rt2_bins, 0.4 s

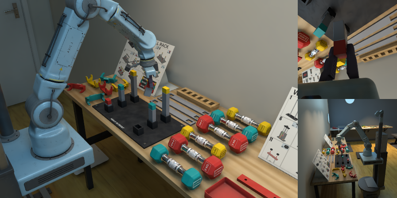R 535 -27 194, 5 -11 -99, 48 87 -7, 19. Base. Camera -183 -962 745, 53 70 -47, 79 -61 -2

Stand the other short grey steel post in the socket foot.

0 78 101 132 109 111 38 251 128 128 128
